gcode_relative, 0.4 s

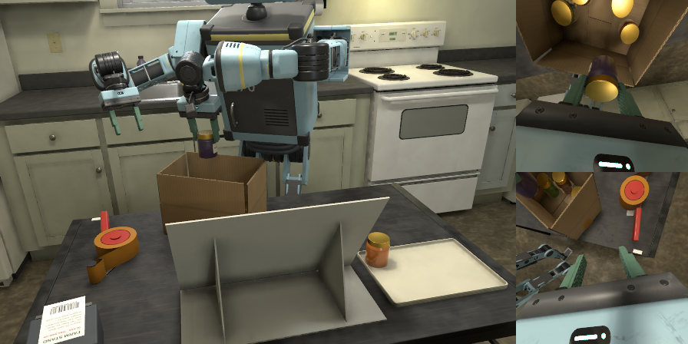R 427 -309 1023, 27 37 -89, 82 -58 1, 60. L 423 -50 1014, -26 0 -97, 1 -100 -1, 54. Base. Camera 1418 447 1362, -87 -30 -39, -31 95 -3

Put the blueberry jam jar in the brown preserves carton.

T2 G91 G1 X-7.2 Y-13.7 Z-92.0 A0.1 B0.1 C-0.6 S43.8
